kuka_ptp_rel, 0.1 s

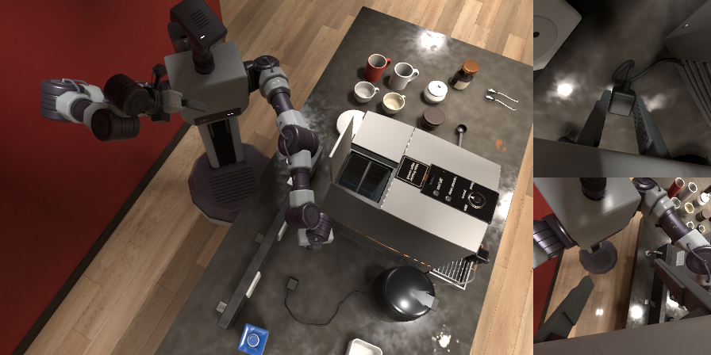R joints 153 33 -121 90 73 100 -39, 292 -94 453, -30 43 -85, 34 88 33, 104. L joints 106 3 -142 37 -69 50 115, 670 197 30, -1 0 -100, 20 98 0, 35. Torso joints 671. Camera 905 -29 1268, -39 11 -91, 29 96 -1

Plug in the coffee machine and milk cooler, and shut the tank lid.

R: PTP_REL {A1 0.09, A2 -0.04, A3 -0.05, A4 0.03, A5 0.07, A6 -0.07, A7 0.06}
L: PTP_REL {A1 1.41, A2 2.24, A3 4.52, A4 4.80, A5 -0.75, A6 -6.08, A7 -0.21}
L: GRIP(29.7)
